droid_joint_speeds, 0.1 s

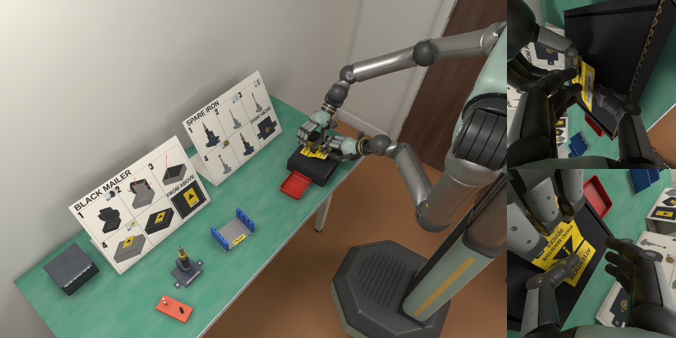R joints 48 27 -73 64 -44 9 58, 573 -19 97, 9 71 -70, 57 53 62, 37, tips 0 -27 144, 23 27 146, 0 28 146, -23 28 146. L joints -4 -2 -54 89 54 -36 -2, 483 -27 94, 76 0 -65, -65 1 -76, 11, tips 0 8 145, 23 -29 147, 0 -21 146, -23 -29 147. Torso joints 924. Base. Camera 175 975 1232, 35 -52 -78, -83 -56 0

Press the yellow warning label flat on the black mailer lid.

[0.00, 0.00, 0.00, 0.00, 0.00, 0.00, 0.00, 0.57, 0.000, 0.000, 0.000, 0.000, 0.000, 0.000, 0.000, 0.000, 0.000, 0.000, 0.000, 0.000, 0.00, 0.00, 0.00, 0.00, 0.00, 0.00, 0.00, 0.74, 0.000, 0.023, -0.012, 0.000, 0.000, 0.000, 0.000, -0.017, -0.003, 0.000, 0.000, 0.000, 0.000, 0.000, 0.000, 0.00]
